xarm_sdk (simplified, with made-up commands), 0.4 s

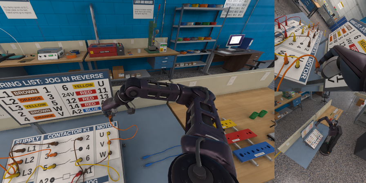R 446 -197 292, 18 -1 -98, 61 78 10, 1, tips 11 30 104, 13 49 106, 5 38 53, -9 36 47, -18 35 43. Base. Head -43 35. Camera 114 -64 670, 60 -56 -58, -69 -73 0
arm.set_servo_cartesian([446.0, -196.5, 291.8, 173.9, 8.7, 141.1])
arm.set_gripper_position(12)
arm.move_thumb(11.3, 29.8, 104.3)
arm.move_index(13.1, 49.1, 105.9)
arm.move_middle(5.3, 37.9, 52.7)
arm.move_ring(-8.9, 35.7, 46.9)
arm.move_little(-18.3, 34.8, 43.0)
base.move(0.0, 0.0, 0.0)
head.move(-43.2, 35.1)

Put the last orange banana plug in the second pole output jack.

arm.set_servo_cartesian([438.9, -98.3, 291.6, 182.7, -0.2, 150.0])
arm.set_gripper_position(0)
arm.move_thumb(14.3, 40.2, 101.6)
arm.move_index(15.1, 38.6, 102.7)
arm.move_middle(5.2, 38.0, 52.6)
arm.move_ring(-9.1, 35.9, 46.6)
arm.move_little(-17.7, 33.9, 43.6)
head.move(-43.1, 35.1)
